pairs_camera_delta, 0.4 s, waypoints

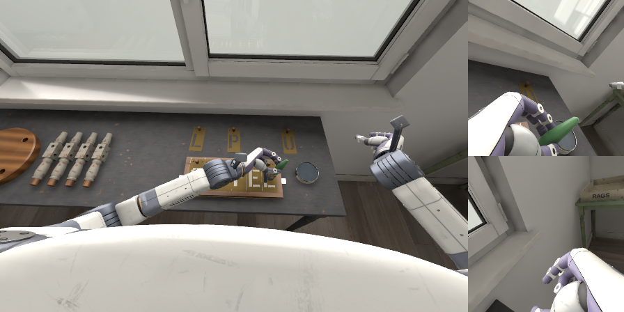R 431 -64 594, -15 -33 93, 98 -17 10, 21, tips 15 22 124, 15 72 125, 6 43 74, -10 40 66, -22 39 60. L 150 37 629, 89 38 25, -19 81 -56, 15, tips 16 -31 125, 24 -60 126, 6 -61 125, -10 -43 56, -22 -42 51. Base. Head 4 60. Camera 1439, 0 -50 -87

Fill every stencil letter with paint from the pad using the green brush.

R: position x=+0 y=+0 z=+1 rotation rx=+0.0 ry=+0.0 rz=+0.0 grip=-1 thumb thumb_x=+0 thumb_y=+0 thumb_z=+0 index index_x=+0 index_y=+0 index_z=+0 middle middle_x=+0 middle_y=+0 middle_z=+0 ring ring_x=+0 ring_y=+0 ring_z=+0 little little_x=+0 little_y=+0 little_z=-1 | L: position x=+8 y=+29 z=-16 rotation rx=-0.1 ry=-0.2 rz=+0.1 grip=-14 thumb thumb_x=+1 thumb_y=-22 thumb_z=-7 index index_x=-2 index_y=+11 index_z=-4 middle middle_x=-1 middle_y=+9 middle_z=-4 ring ring_x=+0 ring_y=+0 ring_z=+0 little little_x=+1 little_y=+1 little_z=+0 | base forward=+0 left=+0 turn_left=+0.0
